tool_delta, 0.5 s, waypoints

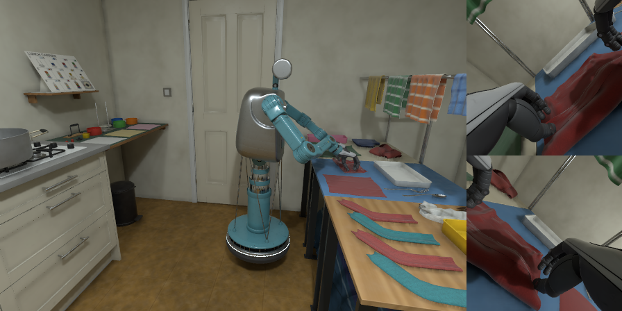R 711 516 1443, 27 96 -4, 95 -27 -14, 19, tips 15 30 124, 21 63 125, 4 64 125. L 739 519 1648, 27 96 -4, -95 27 14, 19, tips 15 -30 124, 21 -64 125, 4 -63 125. Base. Camera 1322, 0 29 96, 100 0 0

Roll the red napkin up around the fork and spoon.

R500498504500500500501t500500500i500500500m500500500 L500500503500500500501t500500500i500500500m500500500 B500500500
